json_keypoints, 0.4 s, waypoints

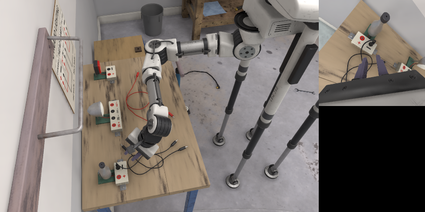R 762 278 89, 52 -7 -85, 63 -65 43, 25. Camera 717 757 992, -9 -61 -79, -98 18 -2
{"arm": {"points": [699.8, 285.7, 191.7, 747.7, 292.2, 79.6, 776.1, 262.9, 99.2]}}

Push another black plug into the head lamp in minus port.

{"arm": {"points": [708.5, 282.9, 200.7, 736.7, 261.1, 83.9, 776.4, 252.1, 104.0]}}
